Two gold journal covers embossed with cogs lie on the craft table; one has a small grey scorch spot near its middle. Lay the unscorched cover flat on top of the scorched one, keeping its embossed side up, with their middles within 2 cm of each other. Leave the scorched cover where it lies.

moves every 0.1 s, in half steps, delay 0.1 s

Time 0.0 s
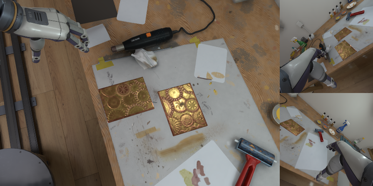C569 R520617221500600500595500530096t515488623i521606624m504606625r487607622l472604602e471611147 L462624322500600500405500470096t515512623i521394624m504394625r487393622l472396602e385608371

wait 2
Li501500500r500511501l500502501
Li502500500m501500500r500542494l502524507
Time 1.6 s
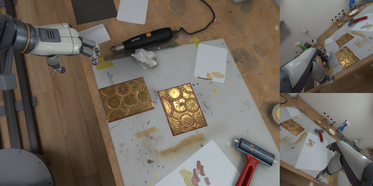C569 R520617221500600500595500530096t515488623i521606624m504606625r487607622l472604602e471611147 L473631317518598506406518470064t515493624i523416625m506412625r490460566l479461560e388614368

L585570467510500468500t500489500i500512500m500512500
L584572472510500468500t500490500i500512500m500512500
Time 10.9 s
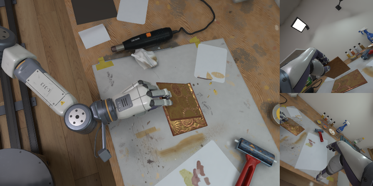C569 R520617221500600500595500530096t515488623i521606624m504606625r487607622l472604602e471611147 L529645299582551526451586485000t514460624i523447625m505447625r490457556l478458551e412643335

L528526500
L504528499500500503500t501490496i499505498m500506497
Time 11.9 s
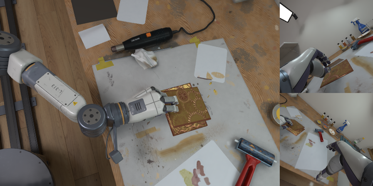C569 R520617221500600500595500530096t515488623i521606624m504606625r487607622l472604602e471611147 L532657297570568522435573480010t514466624i524440625m505441625r490457556l478458551e415643332

L500524500493500521500t501505500i500495500m501495500r500501503l501502504
L500518500493500521500t500503500r500503504l501501504
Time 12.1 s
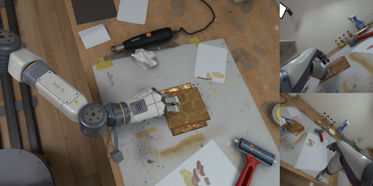C569 R520617221500600500595500530096t515488623i521606624m504606625r487607622l472604602e471611147 L532661297565574520430568478025t515473624i524433625m505433625r490457560l478460554e416642332

L496510499493500524500i500499500l501501504
L492506497493500521500r500501503
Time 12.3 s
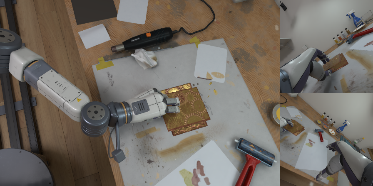C569 R520617221500600500595500530096t515488623i521606624m504606625r487607622l472604602e471611147 L532663297559578518425562477029t515475624i524431625m506431625r490459562l479461556e417641332

L489504497497500514500r500500502
L486504497498500507500r500500502l500500501
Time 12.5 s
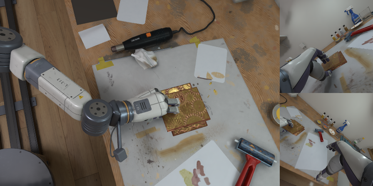C569 R520617221500600500595500530096t515488623i521606624m504606625r487607622l472604602e471611147 L531664296553583516420555475030t515476624i524431625m506431625r490460564l479461559e418639332

L486502497
L489502497
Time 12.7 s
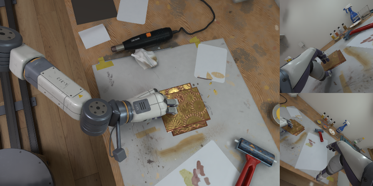C569 R520617221500600500595500530096t515488623i521606624m504606625r487607622l472604602e471611147 L529664296551585516419553475030t515476624i524431625m506430625r490460565l479461559e418639333

L494500497
hold
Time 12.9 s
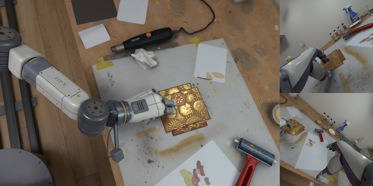C569 R520617221500600500595500530096t515488623i521606624m504606625r487607622l472604602e471611147 L528664296550585516419553475030t515476624i524431625m506430625r490460566l479461560e417640333

hold
L486488494t500502500i500498500m500498500
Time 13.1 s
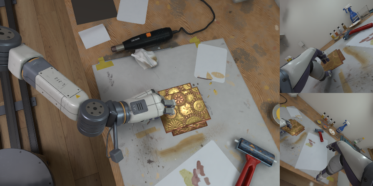C569 R520617221500600500595500530096t515488623i521606624m504606625r487607622l472604602e471611147 L528664296550585516419553475030t515476624i524431625m506430625r490460566l479461560e417640333

L468474490500498500500t500504500i500496500m500496500
L449452485e488494522
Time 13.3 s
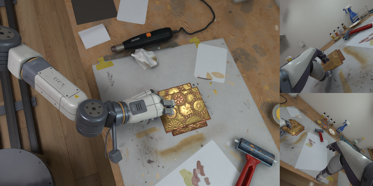C569 R520617221500600500595500530096t515488623i521606624m504606625r487607622l472604602e471611147 L526663295550585516419553475032t515477624i524430625m506429625r490460566l479461560e417640333

L438436482t500504500i500496500m500496500e490488527
L432424479e492484527
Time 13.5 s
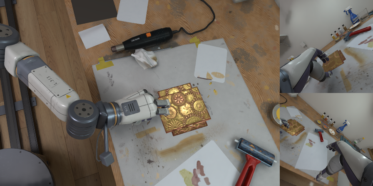C569 R520617221500600500595500530096t515488623i521606624m504606625r487607622l472604602e471611147 L521658293551585516419553474037t515479624i524427625m506427625r490460566l479461560e415640335

L434426478t500504500i500497500m500497500e494486520
L447436482
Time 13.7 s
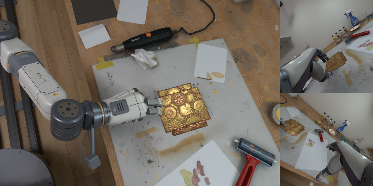C569 R520617221500600500595500530096t515488623i521606624m504606625r487607622l472604602e471611147 L514651291551585516419553474041t515481624i524425625m506425625r490460566l479461560e414638338

L462452489
L480474494
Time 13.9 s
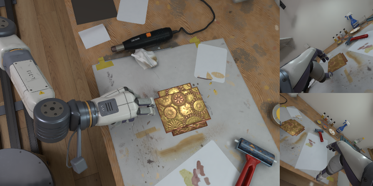C569 R520617221500600500595500530096t515488623i521606624m504606625r487607622l472604602e471611147 L509644290551585516419553474045t515483624i524424625m506423625r490460566l479461560e414637339

hold
hold
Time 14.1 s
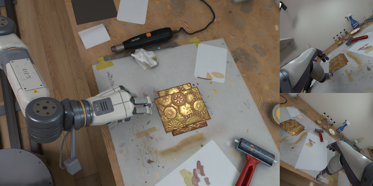C569 R520617221500600500595500530096t515488623i521606624m504606625r487607622l472604602e471611147 L507642289550585516419553474045t515483624i524423625m506423625r490460566l479461560e414637340

hold
hold
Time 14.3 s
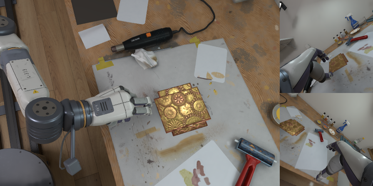C569 R520617221500600500595500530096t515488623i521606624m504606625r487607622l472604602e471611147 L507642289550585516419553474045t515483624i524423625m506423625r490460566l479461560e414637340

hold
hold
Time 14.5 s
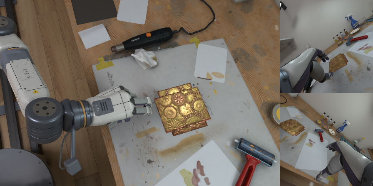C569 R520617221500600500595500530096t515488623i521606624m504606625r487607622l472604602e471611147 L507642289550585516419553474045t515483624i524423625m506423625r490460566l479461560e414637340

hold
hold
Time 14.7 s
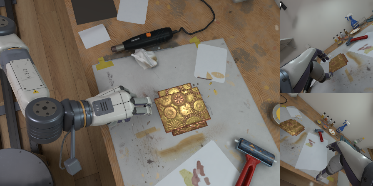C569 R520617221500600500595500530096t515488623i521606624m504606625r487607622l472604602e471611147 L507642289550585516419553474045t515483624i524423625m506423625r490460566l479461560e414637340

hold
hold
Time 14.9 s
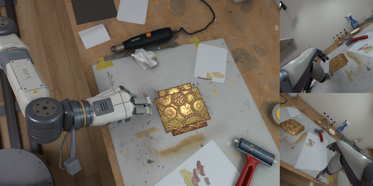C569 R520617221500600500595500530096t515488623i521606624m504606625r487607622l472604602e471611147 L507642289550585516419553474045t515483624i524423625m506423625r490460566l479461560e414637340

done
